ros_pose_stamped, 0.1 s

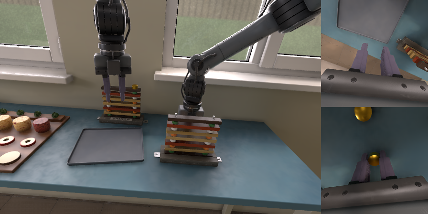R 395 -7 21, 0 0 -100, 0 -100 0, 24. L 275 252 223, 0 0 -100, 32 -95 0, 30. Base. Camera -188 110 429, 89 0 -45, 4 -100 6
right_pose: {position: {x: 0.3953, y: -0.0073, z: 0.0210}, orientation: {x: 1.000, y: 0.000, z: 0.002, w: 0.001}}
right_gripper: {position: 0.0238}
left_pose: {position: {x: 0.2754, y: 0.2524, z: 0.2235}, orientation: {x: 0.987, y: 0.161, z: -0.002, w: 0.001}}
left_gripper: {position: 0.0304}
base: {forward: 0.0000, left: 0.0000, turn_left: 0.000}

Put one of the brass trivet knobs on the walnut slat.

right_pose: {position: {x: 0.3903, y: -0.0083, z: 0.0460}, orientation: {x: 0.999, y: 0.039, z: 0.002, w: 0.000}}
right_gripper: {position: 0.0000}
left_pose: {position: {x: 0.2757, y: 0.2521, z: 0.2233}, orientation: {x: 0.987, y: 0.161, z: -0.002, w: 0.001}}
base: {forward: 0.0000, left: 0.0001, turn_left: 0.000}
